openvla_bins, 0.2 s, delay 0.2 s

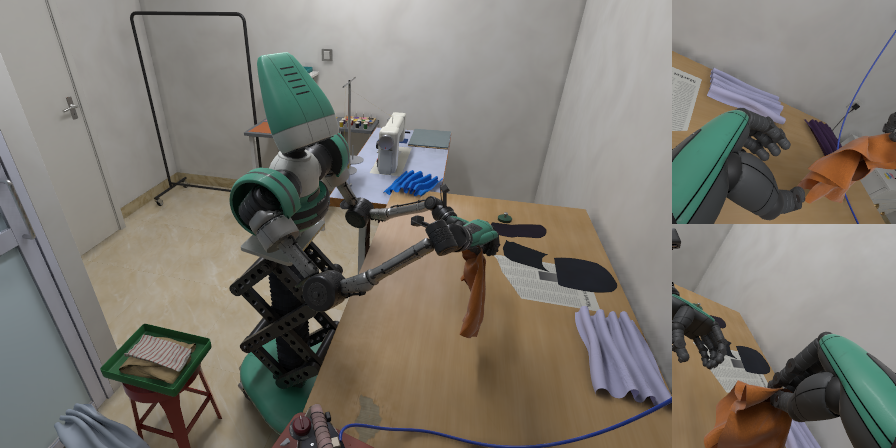R 379 65 1091, 42 58 70, 68 -71 18, 0, tips 15 38 125, 25 48 125, 3 50 127, -13 47 122, -27 49 109. L 404 75 1270, -21 71 -67, -98 -12 18, 46, tips 15 -16 124, 21 -77 125, 4 -78 126, -13 -78 121, -28 -80 109. Base. Camera 1731, -1 -86 -51

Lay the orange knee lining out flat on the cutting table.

131 126 132 128 111 118 1 128 128 128 128 128 128 128 128 128 128 128 128 128 128 128 128 131 127 120 136 133 123 128 128 128 128 128 128 128 128 128 128 128 128 128 128 128 128 128 128
